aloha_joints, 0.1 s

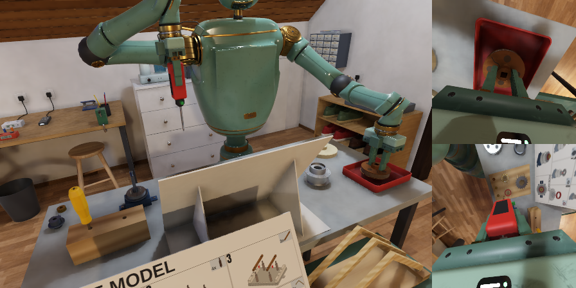R joints 112 81 -73 135 -120 143 -87, 283 -331 377, 1 0 -100, 100 0 1, 42. L joints 52 27 -42 67 85 -115 -29, 551 277 51, 0 0 -100, 100 1 0, 29. Torso joints 381. Base. Camera 1034 -496 516, -85 31 -43, 38 92 -6
[0.902, 0.476, -0.736, 1.177, 1.475, -2.006, -0.514, 0.26, 1.947, 1.411, -1.275, 2.355, -2.099, 2.500, -1.525, 0.38, 0.381, 0.000, 0.000, 0.000]

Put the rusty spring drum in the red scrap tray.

[0.891, 0.469, -0.739, 1.160, 1.447, -1.969, -0.539, 0.17, 1.949, 1.410, -1.275, 2.354, -2.099, 2.503, -1.526, 0.29, 0.381, 0.000, 0.000, 0.000]
